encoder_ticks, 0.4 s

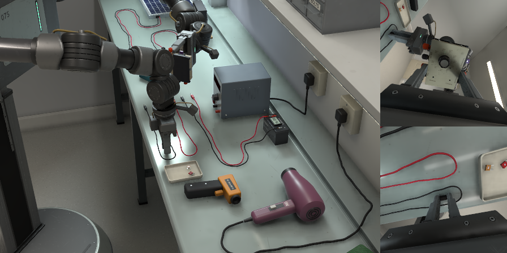R joints 92 -14 -123 56 -62 20 -53, 573 33 16, 0 0 -100, 61 -79 0, 18. L joints 76 57 -101 96 10 51 -16, 533 187 224, 1 -100 0, 0 0 100, 75. Torso joints 769. Camera 1246 -1245 1051, -35 76 -55, 91 41 -2
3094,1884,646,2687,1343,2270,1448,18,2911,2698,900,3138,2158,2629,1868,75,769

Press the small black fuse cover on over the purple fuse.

3119,1892,662,2711,1329,2276,1455,0,2910,2699,901,3139,2160,2628,1868,66,770
